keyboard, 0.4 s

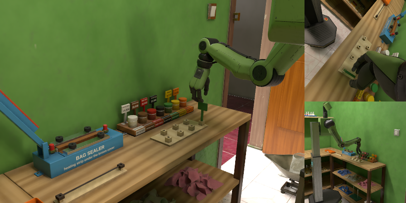R 226 374 1256, 24 84 49, -63 52 -57, 26, tips 15 27 124, 24 67 126, 7 67 125, -10 41 66. Base. Camera 1320, 0 30 95, 100 -1 0

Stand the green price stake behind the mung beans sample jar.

> d1 f33 w1 x7 thumb 0 3 0 index 0 -6 1 middle 0 -5 0
